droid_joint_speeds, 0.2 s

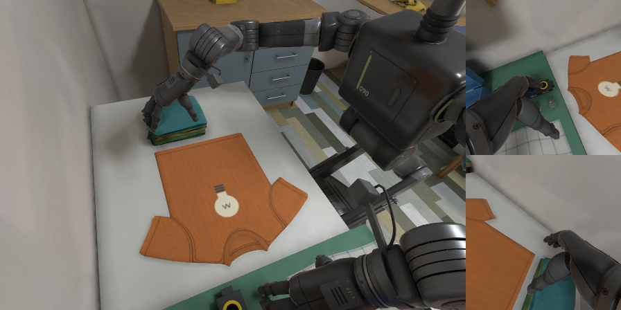R joints 86 32 -64 87 50 -84 48, 643 -153 903, 0 0 -100, 100 -1 0, 96, tips 15 -12 123, 21 106 124, 4 106 125, -13 107 122, -28 104 102. L joints 61 53 -25 100 68 -90 39, 547 307 922, -10 -33 -94, -99 -7 13, 96, tips 15 12 123, 21 -106 124, 4 -106 125, -13 -107 122, -28 -104 102. Torso joints 189. Base. Camera 714 350 1364, -30 -57 -77, -92 38 7

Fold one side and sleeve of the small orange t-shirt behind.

[0.01, 0.00, 0.00, 0.01, 0.00, -0.01, 0.00, 0.00, 0.000, 0.000, 0.000, 0.000, 0.000, 0.000, 0.000, 0.000, 0.000, 0.000, 0.000, 0.000, 0.000, 0.000, 0.000, 0.58, -0.40, -0.88, -0.29, -0.32, 0.15, 0.19, 0.00, 0.000, 0.000, 0.000, 0.000, 0.000, 0.000, 0.000, 0.000, 0.000, 0.000, 0.000, 0.000, 0.000, 0.000, 0.000, -0.002, 0.000, 0.000, 0.00]
